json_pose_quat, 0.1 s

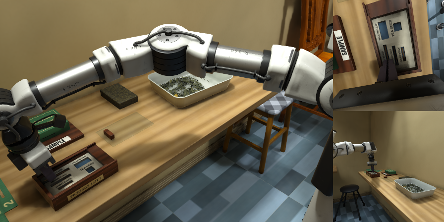R 539 561 822, 8 -21 -97, -95 -32 -1, 3. Base. Camera -69 535 1375, 74 -36 -57, -44 -90 -1
{"arm": {"position": [0.539, 0.561, 0.822], "rotation": [0.064, 0.806, -0.581, 0.093], "gripper": 0.003}, "base": [0.000, 0.000, 0.000]}

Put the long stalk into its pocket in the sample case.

{"arm": {"gripper": 0.008}}
